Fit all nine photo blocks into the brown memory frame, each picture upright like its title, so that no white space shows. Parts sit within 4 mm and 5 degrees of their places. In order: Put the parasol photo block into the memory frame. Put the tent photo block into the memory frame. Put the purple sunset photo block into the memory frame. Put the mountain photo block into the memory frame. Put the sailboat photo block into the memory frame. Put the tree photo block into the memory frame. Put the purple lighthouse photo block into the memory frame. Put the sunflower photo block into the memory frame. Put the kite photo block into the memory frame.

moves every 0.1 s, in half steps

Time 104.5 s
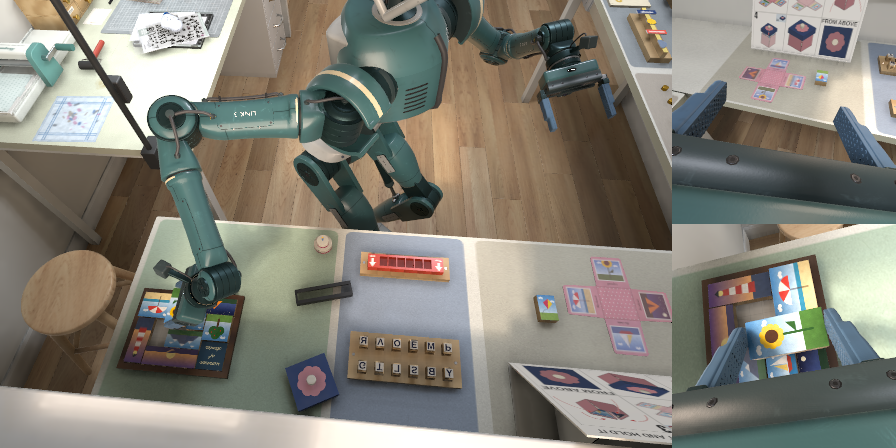C559 R406709323435575507510499600078e423634384 L632665408516534407403523492110e619695516

R482524500500504500500
R496512499
R500504498
hold
hold
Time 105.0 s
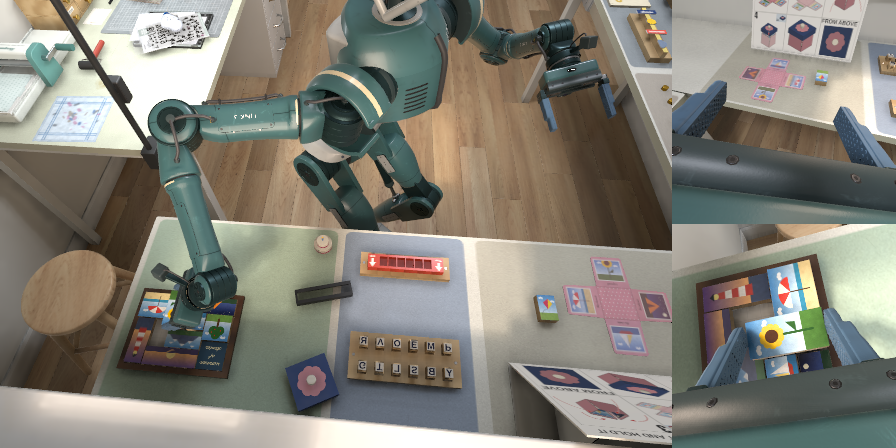C559 R405712323435575507511500599078e423635383 L632665408516534407403523492110e619695516

R501502504498500500500
R501506506498500498500
R499510506
R500514502
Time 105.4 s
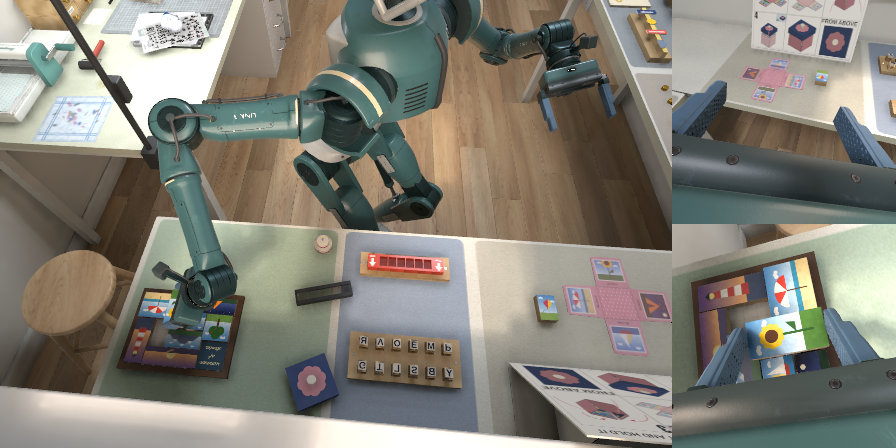C559 R405713324435576507511500599078e423636384 L632665408516534407403523492110e619695516

R500514500
R500514498
R500522500
R500528500
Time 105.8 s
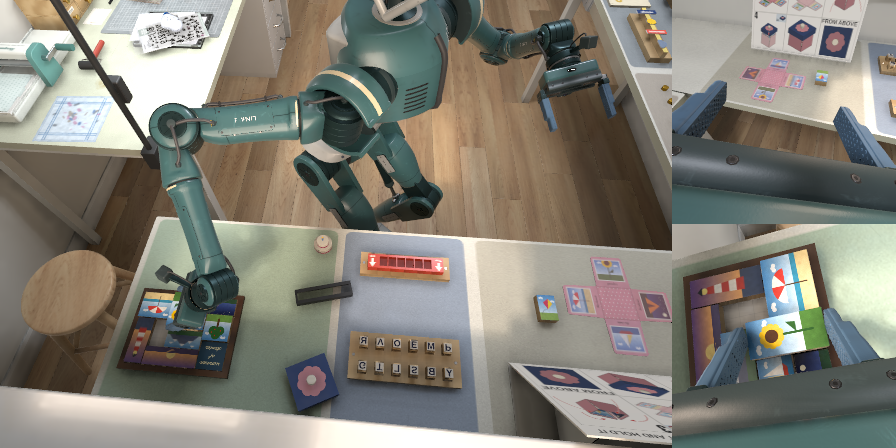C559 R405718324435576507511500599078e423637382 L632665408516534407403523492110e619695516

R500522500
R500512500498500500500e500510498
R500506500e500508502
Re500504500
